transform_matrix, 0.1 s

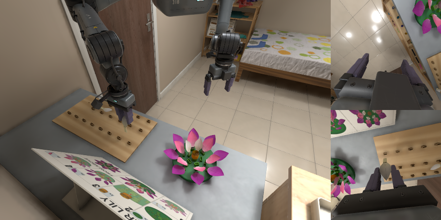R 538 -419 962, 0 0 -100, -71 -71 0, 31. L 500 -3 991, 0 0 -100, 0 -100 0, 94. Base. Camera 1023 -379 1421, -72 18 -67, 26 96 -2
right matrix: 0.708 -0.706 0.000 0.538 -0.706 -0.708 0.001 -0.419 -0.001 -0.001 -1.000 0.962; gripper: 0.031
left matrix: 1.000 0.000 0.001 0.500 0.000 -1.000 0.000 -0.003 0.001 0.000 -1.000 0.991; gripper: 0.094
base: 0.000 0.000 0.000

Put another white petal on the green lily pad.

right matrix: 0.708 -0.706 0.001 0.538 -0.706 -0.708 0.001 -0.419 0.000 -0.001 -1.000 0.962; gripper: 0.030
left matrix: 1.000 0.000 0.001 0.501 0.000 -1.000 0.000 -0.004 0.001 0.000 -1.000 0.991
base: 0.002 0.002 0.000
